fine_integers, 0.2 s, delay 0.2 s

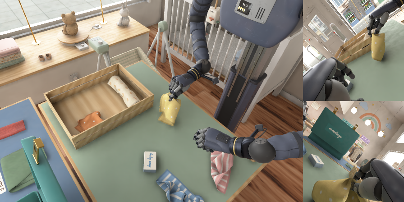R 341 -108 910, 64 0 -77, 77 0 64, 0, tips 16 53 123, 15 68 125, 6 45 63, -10 43 56, -22 42 51. L 425 136 918, 10 -36 -93, -23 90 -38, 30, tips 15 -16 124, 15 -78 125, 7 -44 75, -10 -40 66, -22 -40 59. Base. Camera 872 329 1604, -46 -51 -72, -76 65 3
34090,-10774,90999,18131,18219,6654,0,1569,5260,12264,1470,6775,12509,639,4538,6312,-999,4261,5572,-2181,4177,5101,42545,13556,91806,-3829,30057,-5875,2973,1517,-1591,12430,1508,-7774,12498,662,-4354,7454,-990,-3973,6599,-2181,-3953,5903,0,0,0

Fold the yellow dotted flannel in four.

33649,-10731,90689,18144,18227,6640,17,1713,6751,11649,1730,4984,11997,644,4479,6296,-1012,4286,5538,-2137,4154,5151,42574,13540,91817,-3831,30060,-5876,2982,1523,-1600,12432,1512,-7778,12496,663,-4356,7465,-994,-3970,6598,-2143,-3960,5862,-12,-1,5
